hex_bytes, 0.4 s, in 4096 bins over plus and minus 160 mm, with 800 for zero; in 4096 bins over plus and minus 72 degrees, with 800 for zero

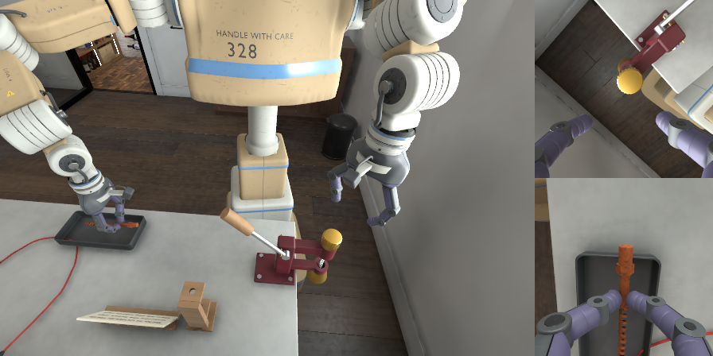R -376 546 370, 1 100 2, -5 2 -100, 3, tips 0 -10 146, 0 10 146. L 178 347 282, -1 100 0, -71 0 70, 60, tips 0 39 145, 0 -38 146. Base. Camera 619, 3 70 71, 100 -4 0

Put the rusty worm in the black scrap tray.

62879395E7ED7EE828FFF8008008008008008007AB7C16F980B7FB78B859800800800800800800800800800
